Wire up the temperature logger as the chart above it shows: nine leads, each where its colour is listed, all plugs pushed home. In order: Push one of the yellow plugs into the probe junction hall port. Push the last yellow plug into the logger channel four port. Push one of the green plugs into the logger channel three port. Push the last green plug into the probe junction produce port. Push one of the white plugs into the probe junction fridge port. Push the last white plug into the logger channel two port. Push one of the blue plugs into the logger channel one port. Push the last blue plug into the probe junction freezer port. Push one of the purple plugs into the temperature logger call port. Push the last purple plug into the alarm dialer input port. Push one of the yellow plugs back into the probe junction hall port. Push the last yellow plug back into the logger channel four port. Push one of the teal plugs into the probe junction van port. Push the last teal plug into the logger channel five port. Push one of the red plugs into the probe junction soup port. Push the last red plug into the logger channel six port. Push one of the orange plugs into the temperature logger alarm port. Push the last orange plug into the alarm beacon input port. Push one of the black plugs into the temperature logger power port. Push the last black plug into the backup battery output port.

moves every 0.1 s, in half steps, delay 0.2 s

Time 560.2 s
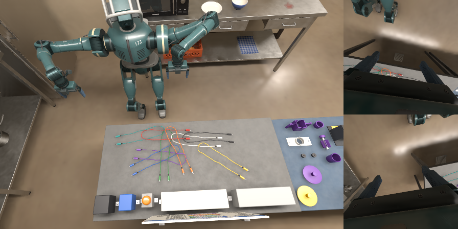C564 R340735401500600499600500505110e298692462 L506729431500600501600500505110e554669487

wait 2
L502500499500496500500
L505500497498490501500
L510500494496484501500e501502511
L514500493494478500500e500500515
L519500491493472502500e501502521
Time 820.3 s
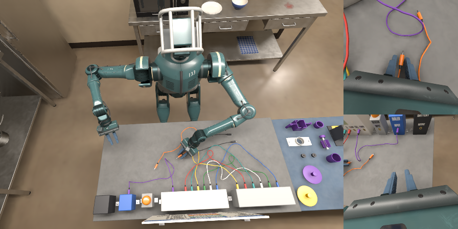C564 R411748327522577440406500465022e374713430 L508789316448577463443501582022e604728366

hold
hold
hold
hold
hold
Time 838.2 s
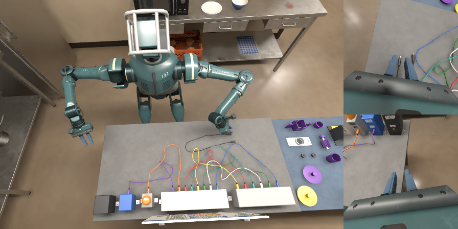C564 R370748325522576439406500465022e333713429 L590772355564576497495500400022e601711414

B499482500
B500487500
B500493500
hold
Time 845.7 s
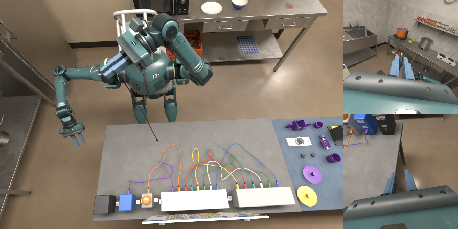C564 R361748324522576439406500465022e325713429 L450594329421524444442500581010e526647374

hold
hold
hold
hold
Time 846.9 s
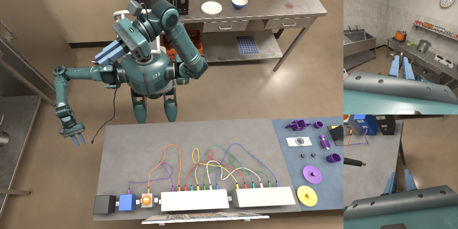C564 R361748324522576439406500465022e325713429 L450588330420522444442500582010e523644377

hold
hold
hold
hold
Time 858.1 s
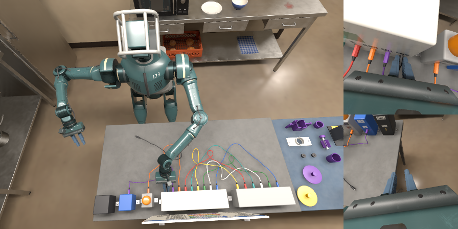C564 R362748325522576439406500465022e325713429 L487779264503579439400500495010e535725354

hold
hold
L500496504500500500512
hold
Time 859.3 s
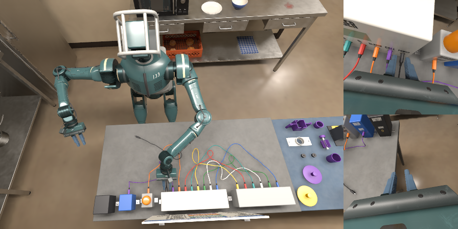C564 R362749324513576437402500479022e324711427 L490773269502578437400500497022e546722357

R520516493500566500500 L584458583500508500500
R520518493500566500500 L590464581500508500500e604472578
R520518493500566500500 L592470579500510498500e597468588
R520518493500568500500e536448366 L594472581500510498500
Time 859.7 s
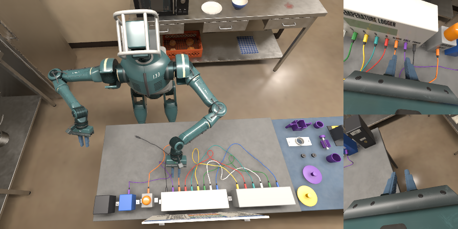C564 R366752323484577438403500525022e324704409 L506763286498577436400500503022e568717370

R520518493500568502500e547454368 L594474579500510500500
R520520495500568502500e557468377 L596476579500510500500
R520520495500566500500e562482393 L596478579500510500500
R520520495498566500500 L596476579500508500500
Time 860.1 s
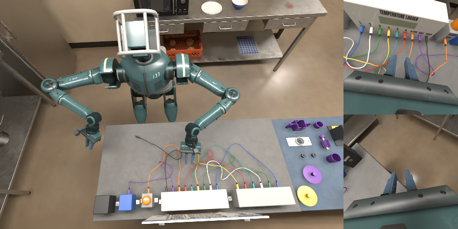C564 R370756322456576452426499567022e334695382 L525757303494577436400500509022e585712393

R520522495500568500500 L596480579500508500500
R520522493500568500500 L598480578500510500500
R520520493500566500500 L596480575500510500500
R518522495498564500500 L586480569500510500500
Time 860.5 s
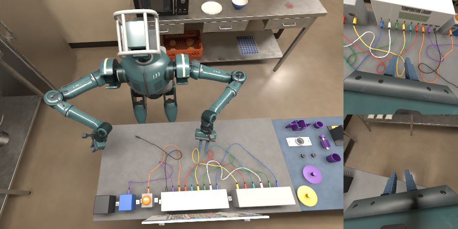C564 R375760321439576478466499594022e347696365 L545752319490577437401500516022e593705421

R516524497498564500500e550514459 L575482558500508498500
R512524499500560500500e548502465 L558488543500506498500
R508520496500554500500e538500474 L538492528500506500500
R502518498500542500500 L519496515
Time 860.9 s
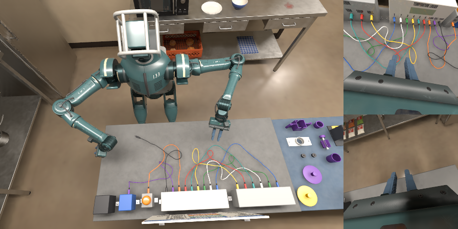C564 R379765320436576508513500599022e357699356 L563748333486577437402500522022e592700441

R498518502500530500500
hold
R498502500498504500500
R500500500
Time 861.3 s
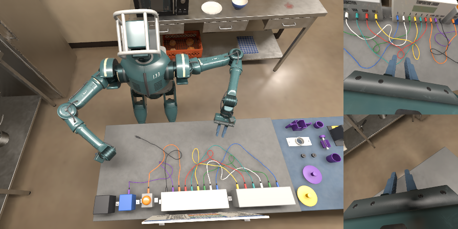C564 R379769320441576526540499592022e361700353 L566748336484577438403500524022e591699444

hold
hold
B499502500
B498506500
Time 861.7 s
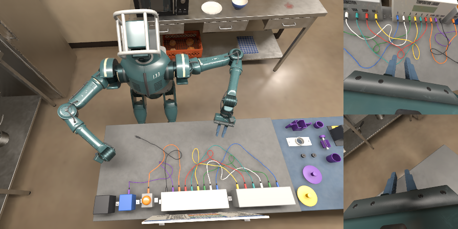C564 R379769320441576526540500592022e361700353 L566748336484577438403500524022e591699444

B497511500
B496516500
B494520500
B493523500
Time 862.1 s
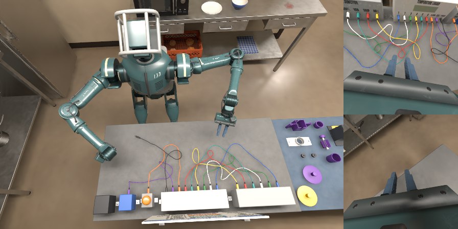C564 R382769321441576526540500592022e364700355 L569748337484577438403500524022e595699445

B492527500
B491530500
B490532500
B489535500
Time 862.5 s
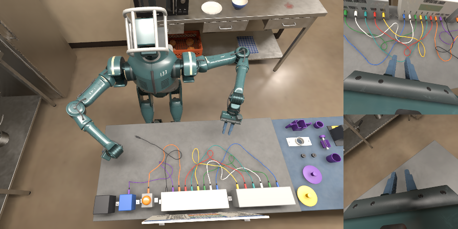C564 R392769324441576526540500592022e375700359 L579748341484577438403500524022e606699449

B488537500
B488538500
B488539500
B488539500
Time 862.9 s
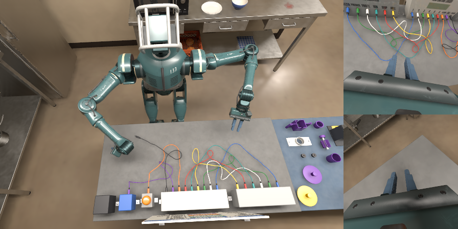C564 R407769330441576526540500592022e390700365 L594748346484577438403500524022e621699455

B488538500
B489538500
B489537500
B489535500
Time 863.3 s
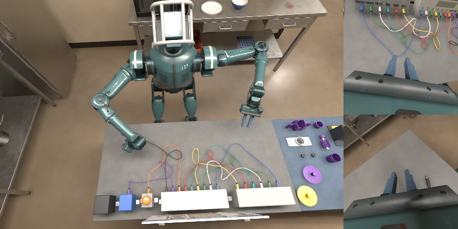C564 R423769336441576526540500592022e406700370 L610748352484577438403500524022e637699461

B490532500
B491530501
B492527501
B493523500
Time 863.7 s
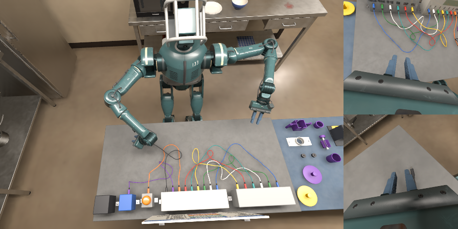C564 R437769341441576526540500592022e420700375 L624748358484577438403500524022e651699466

B494519499
B495515500
B497511500
B499506500
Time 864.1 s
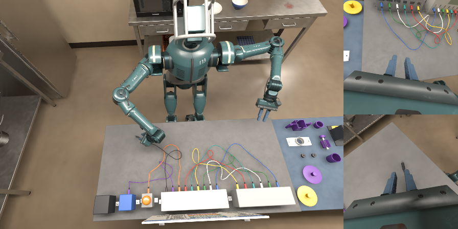C564 R446769345441576526540500592022e428700379 L633748361484577438403500524022e659699469

hold
hold
hold
hold
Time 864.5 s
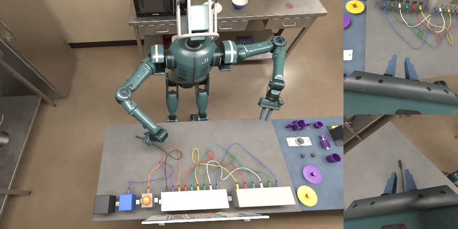C564 R448769345441576526540500592022e430700379 L635748361484577438403500524022e660699469

R488512505
R473526509
R463538512500498500500
R463542514
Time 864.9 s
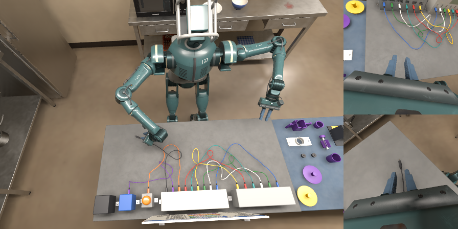C564 R448770345441576526540500592022e429701379 L635748361484577438403500524022e660699469

R465544514
R467544514
R471542512
R477534509
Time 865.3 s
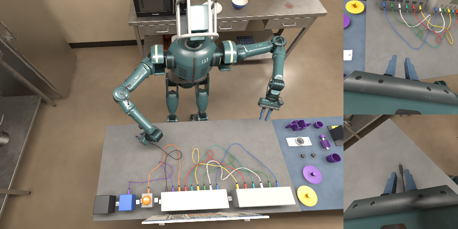C564 R439780348441576525539500592022e424705383 L635748362484577438403500524022e660699469

R486526505
R490518503
hold
hold
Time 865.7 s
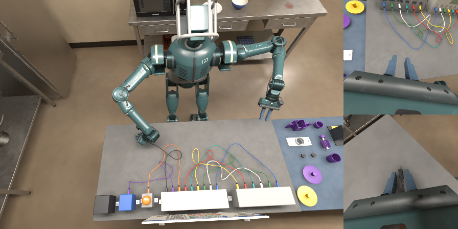C564 R435786350441576525539500592022e423707384 L635748362484577438403500524022e660699469

R500500500500500500478
hold
hold
hold
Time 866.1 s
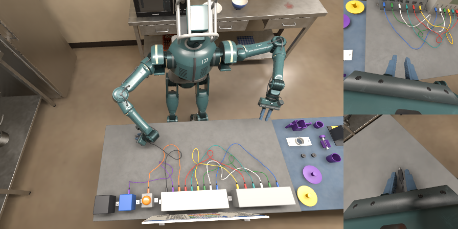C564 R435787350441576525539500592014e423708384 L635748362484577438403500524022e660699469

hold
hold
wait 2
R498478496500486500500
R497456488500472500500
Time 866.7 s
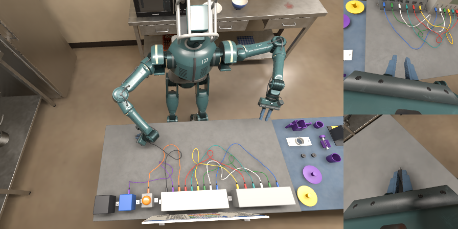C564 R435787350441576525539500592010e423708384 L635748362484577438403500524022e660699469

R491444473500456500500
R488448459502446500500
R485458447502438500500e483464517
R483468443500436500500
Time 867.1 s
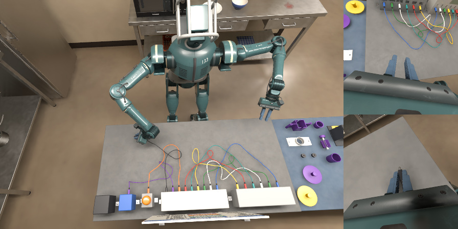C564 R433777345436576507511500599010e419702387 L635748362484577438403500524022e660699469

R483476441500436502500
R483482441500436500500
R483486441500436500500e466502536
R481488441498438500500e464510540
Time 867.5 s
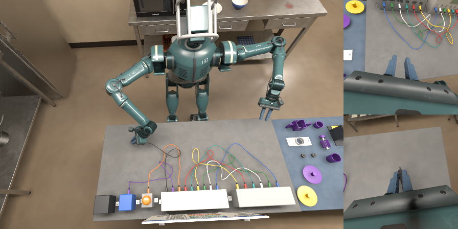C564 R430771333439576478465499594010e414697392 L635748362484577438403500524022e660700469

R481490441498438500500e466502542
R483492439498436500500
R483492441500436500500
R481492441500436500500
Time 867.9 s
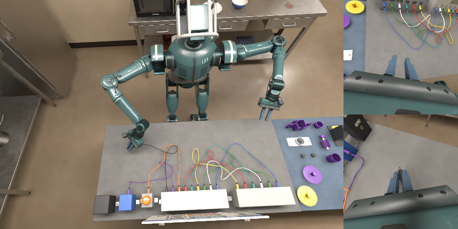C564 R426769320455576453428500569010e408698400 L635748362484577438403500524022e660699469

R483494443500436498500
R483494445500436498500e485514523
R485494449498440498500e491510514
R485496455498446498500
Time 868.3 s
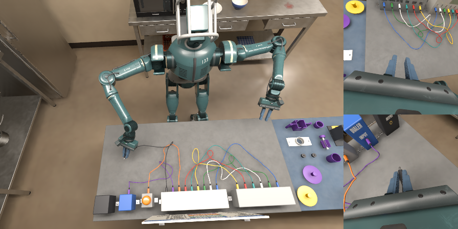C564 R422768308481576438404499529010e404699406 L635748362484577438403500524022e660699469

R490496467498456500500
R493496480498468500500
R496498492500484500500
hold
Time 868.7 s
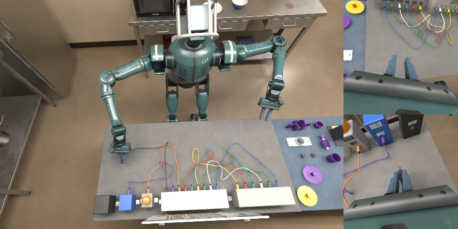C564 R420767301502575434400500497010e404700406 L635748361484577438403500524022e660699469

hold
hold
B502498500
B508492500
B517484500
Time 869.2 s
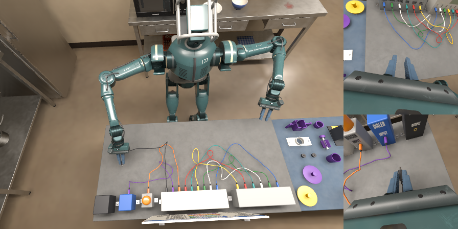C564 R420767301503575434400500495010e403700406 L635748362484577438403500524022e660699469

B525476500
B531471500
R500502498 B533469500
B531470500
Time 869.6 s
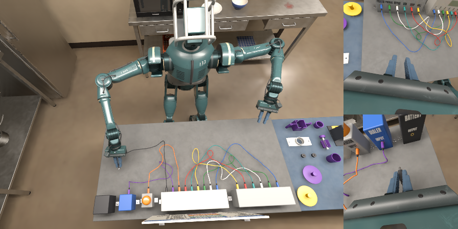C564 R413767293503575434400500495010e395700396 L629748353484577438403500524022e652699459

B526474500
B520480500
B512489500
hold
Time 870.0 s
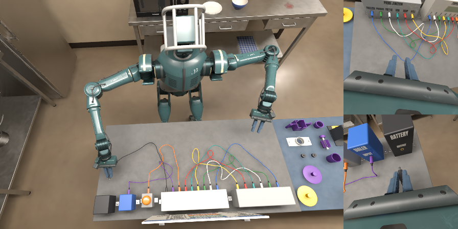C564 R402767279504575434400500495010e385700384 L617748340484577438403500524022e641699447

hold
hold
hold
hold
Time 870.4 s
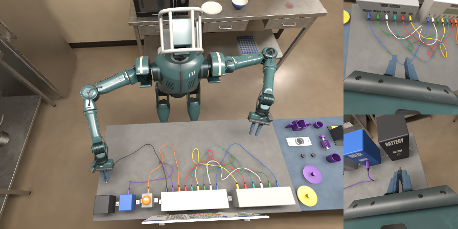C564 R401766278503575434400500495010e384700383 L616748338484577438403500524022e641699446

hold
hold
R501514484
R500530468
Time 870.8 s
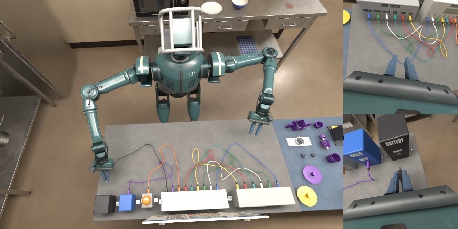C564 R400767278503575434400500495010e384700383 L616748338484577438403500524022e641699446

R500540456
R501540452
R502532458
R502520468
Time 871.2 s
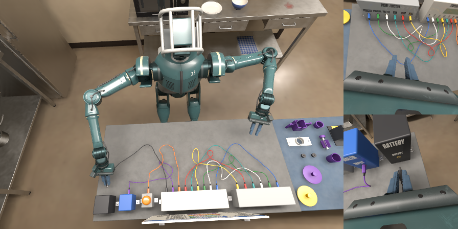C564 R401774269504576435400501495010e390703374 L616748338484577438403500524022e641699446

R499508484
hold
hold
R500500500
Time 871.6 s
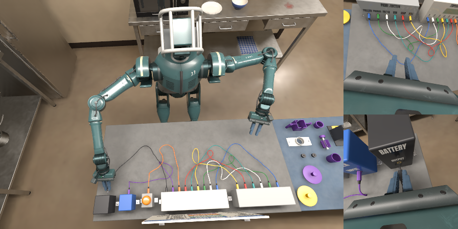C564 R401777265504575434400501495010e393706370 L616748338484577438403500524022e641699446

hold
R500500494
R501500490498500502500
R501500488
R501500488
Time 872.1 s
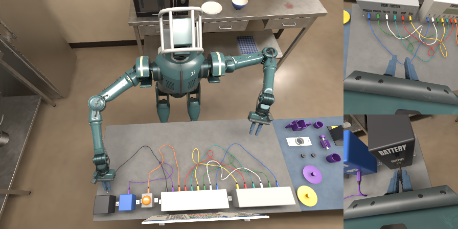C564 R401777264503575434400500495010e394706369 L616748338484577438403500524022e641699446

R501500486
R501502486
R501500486
R501498486
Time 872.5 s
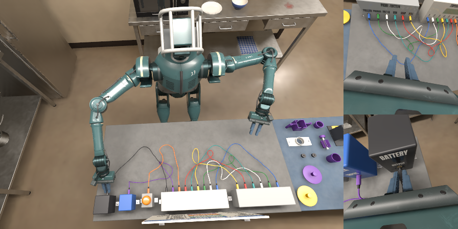C564 R401777261503575434400500495010e396708367 L616748338484577438403500524022e641699446

R501496480
R501494474
R501494474
R501494482
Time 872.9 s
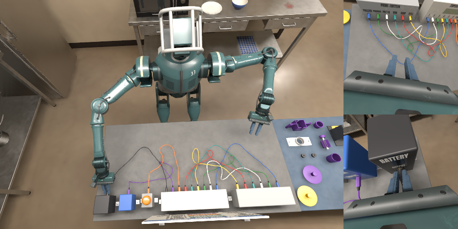C564 R401777260503576435400500495010e398709365 L616748339484577438403500524022e641699446

R500496492
R500498502
R500498502
hold
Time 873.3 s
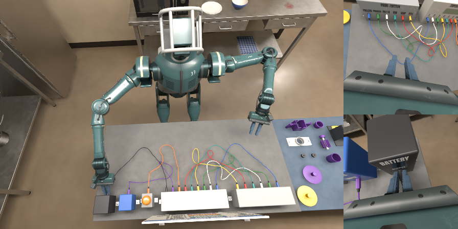C564 R401777259503575434400500495010e398709366 L616748338484577438403500524022e641699446

hold
R502498500500500500511
hold
R500500502
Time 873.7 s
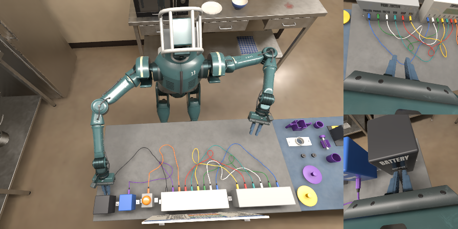C564 R401777259503575434400500495014e397708366 L616748338484577438403500524022e641699446

hold
R499490510500498498500
R501468526500496498500
R503448552500494500500
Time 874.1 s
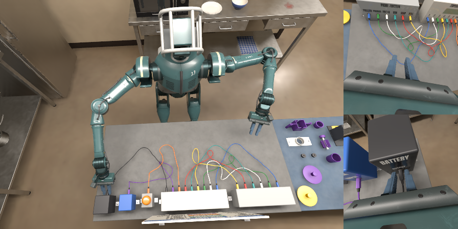C564 R401776260504575434400500495021e396708367 L616748338484577438403500524022e641699446

R507438581500492500500
R512438601502488500500
R516446611502486500500e440478607
R519454617502484498500e448494611
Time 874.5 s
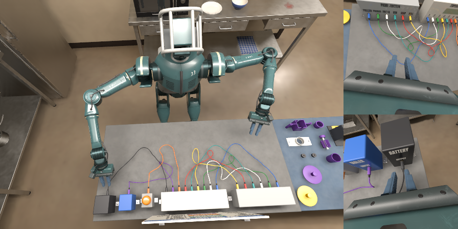C564 R402766272506575434400500490021e388701376 L616748338484577438403500524022e641699446

R523460621502484498500
R523464621504484500500
R523466621504484500500
R522468613502484500500
